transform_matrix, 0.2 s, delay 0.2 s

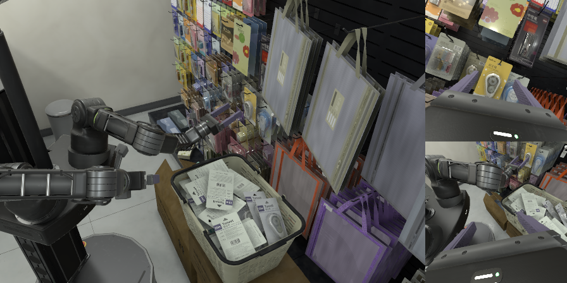R 410 -88 1148, -14 73 -67, 96 27 9, 110. L 539 556 1028, 64 70 33, 69 -71 15, 93. Camera 834 -711 1843, -23 76 -61, 95 30 1
right matrix: -0.249 0.958 -0.144 0.410 0.626 0.273 0.730 -0.088 0.739 0.092 -0.668 1.148; gripper: 0.110
left matrix: -0.339 0.691 0.638 0.539 -0.131 -0.707 0.695 0.556 0.931 0.152 0.331 1.028; gripper: 0.093

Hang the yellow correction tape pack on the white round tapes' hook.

right matrix: -0.250 0.958 -0.143 0.410 0.627 0.272 0.730 -0.088 0.738 0.093 -0.668 1.148
left matrix: -0.162 0.725 0.669 0.527 0.069 -0.668 0.741 0.544 0.984 0.166 0.058 1.034
